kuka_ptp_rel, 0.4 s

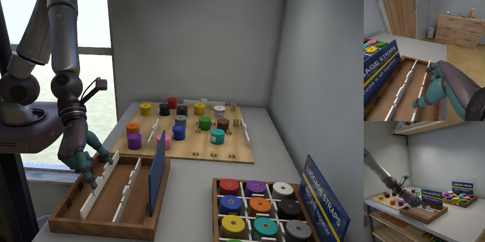R joints -25 29 -71 131 -40 -8 117, 390 -300 69, 52 -8 -85, -13 -99 1, 60, tips 15 -5 124, 15 95 125, 6 44 66, -10 42 59, -21 39 54. Torso joints 598. Base. Camera 576 -857 455, 1 91 -41, 100 0 2

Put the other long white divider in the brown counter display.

PTP_REL {A1 1.12, A2 1.97, A3 0.90, A4 0.13, A5 0.87, A6 -1.75, A7 0.34}
GRIP(44.2)
